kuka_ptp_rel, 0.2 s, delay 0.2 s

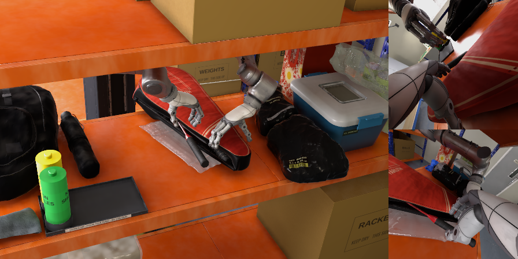R joints 77 75 -66 103 120 -57 -26, 634 -250 166, -7 9 -99, 39 92 6, 40, tips 14 23 134, 25 78 135, 7 79 135, -11 79 131. L joints 85 14 -61 47 112 -66 -70, 747 -124 78, 13 -15 -98, 30 95 -10, 104, tips 7 25 126, 25 -127 126, 7 -127 126, -11 -128 122. Torso joints 685. Base. Camera 1604 -1269 1064, -56 62 -55, 72 69 5

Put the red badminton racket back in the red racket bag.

R: PTP_REL {A1 -0.01, A2 -0.02, A3 0.00, A4 -0.05, A5 0.02, A6 -0.02, A7 -0.03}
R: GRIP(40.1)
L: PTP_REL {A1 1.28, A2 0.59, A3 0.91, A4 0.45, A5 0.00, A6 -1.25, A7 1.24}
